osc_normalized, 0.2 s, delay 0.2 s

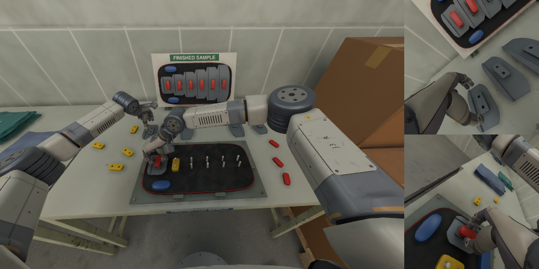R 478 158 66, 0 1 -100, 2 100 1, 19, tips 15 29 124, 24 63 125, 6 63 125, -10 43 56, -22 42 51. L 729 247 61, 0 0 -100, -100 1 0, 72, tips 15 -3 125, 24 -91 125, 6 -90 125, -10 -40 66, -22 -39 59. Base. Head -4 44. Camera 132 -6 537, 72 -5 -69, -7 -100 0

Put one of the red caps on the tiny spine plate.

[0.000, 0.000, -0.004, 0.000, 0.000, 0.000, 0.90, 0.000, 0.000, 0.000, 0.000, 0.000, 0.000, 0.000, 0.000, 0.000, 0.000, 0.000, 0.000, 0.000, 0.000, 0.000, 0.000, 0.000, 0.000, 0.000, 0.000, 0.000, -0.51, 0.000, 0.000, 0.000, 0.000, 0.000, 0.000, 0.000, 0.000, 0.000, 0.000, 0.000, 0.000, 0.000, 0.000, 0.000, 0.000, 0.000, 0.000, 0.000, 0.000]
